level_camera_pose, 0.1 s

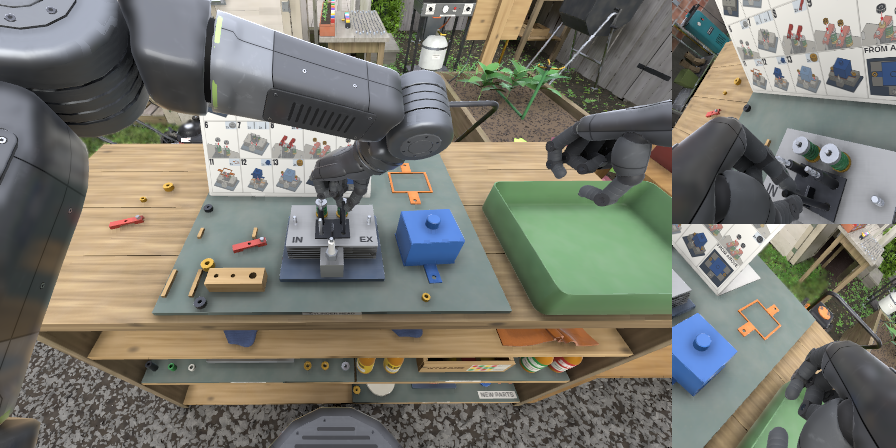R 324 248 297, 0 100 0, -26 0 97, 16, tips 18 25 106, 17 68 108, 6 43 74, -10 40 66, -22 39 59. L 12 337 364, -2 100 -2, 77 0 -64, 0, tips 16 -37 124, 16 -54 125, 7 -45 64, -10 -43 56, -22 -42 51. Base. Head 0 45. Camera 494, 0 73 68, 100 0 0
R581562324500600500474500597016t500500500i500500500m500500500r500500500l500500500 L503584341498600498577500436000t500500500i500500500m500500500r500500500l500500500 B500500500 E500500

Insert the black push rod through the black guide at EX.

Rl500500499 L503586341498600498577500436001t501494498i501507498
